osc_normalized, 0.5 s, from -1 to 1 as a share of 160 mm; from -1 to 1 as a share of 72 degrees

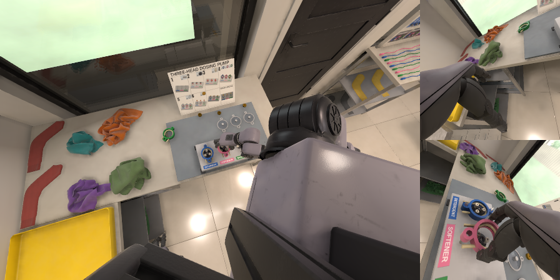R 169 -285 931, -1 2 -100, 100 10 0, 70, tips 16 5 125, 24 90 126, 5 90 125, -12 43 56, -28 40 51. L 250 240 1022, 0 0 -100, -94 34 0, 96, tips 15 12 123, 26 -105 124, 5 -106 125, -16 -106 122, -40 -102 103. Base. Camera 177 -49 1732, 10 -30 -95, -94 -33 0

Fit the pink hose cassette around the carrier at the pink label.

[-0.001, -0.002, -0.031, 0.000, 0.000, 0.004, -0.14, 0.000, 0.000, 0.000, 0.000, 0.000, 0.000, 0.000, 0.000, 0.000, 0.000, 0.000, 0.000, 0.000, 0.000, 0.000, 0.000, 0.000, 0.000, 0.000, 0.000, 0.000, -1.00, 0.000, 0.000, 0.000, 0.000, 0.000, 0.000, 0.000, 0.000, 0.000, 0.000, 0.000, 0.000, 0.000, 0.000, 0.000, 0.000, 0.000, 0.000]
